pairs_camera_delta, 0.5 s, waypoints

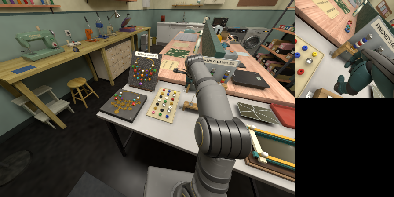R 251 -81 621, 0 73 68, 58 -56 60, 13, tips 15 21 90, 15 58 92, 5 37 62. Base. Head 8 42. Camera 528, 0 -74 -68

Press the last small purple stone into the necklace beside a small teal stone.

position x=+0 y=+0 z=+0 grip=+1 thumb thumb_x=+0 thumb_y=+0 thumb_z=+0 index index_x=+0 index_y=+0 index_z=+0 middle middle_x=+0 middle_y=+0 middle_z=-1 | base forward=-38 left=-150 turn_left=-13.7
